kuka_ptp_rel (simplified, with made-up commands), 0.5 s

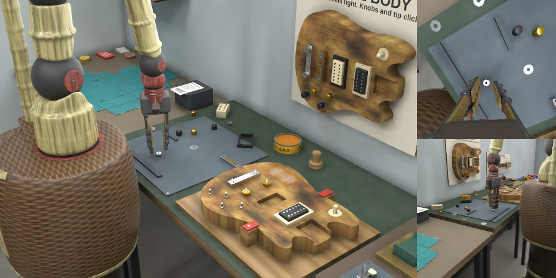R joints -27 3 50 115 1 12 -48, 337 156 870, 0 0 -100, 96 -29 0, 32. Torso joints 288. Base. Camera -166 -1270 1695, 38 79 -47, 90 -44 -2

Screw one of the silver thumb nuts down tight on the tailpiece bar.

PTP_REL {A1 0.02, A2 2.19, A3 1.46, A4 -1.50, A5 0.22, A6 -2.15, A7 -0.25}
